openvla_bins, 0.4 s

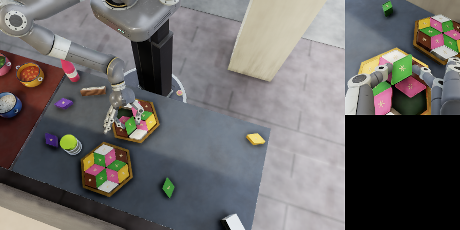R -202 37 1237, 19 88 43, -95 27 -13, 45, tips 0 -36 176, 30 114 166, 0 33 178, -30 116 164. Camera 2034, 2 -40 -92

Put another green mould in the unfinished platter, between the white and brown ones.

127 131 132 127 127 130 50 128 128 128 128 128 128 128 128 128 128 128 128
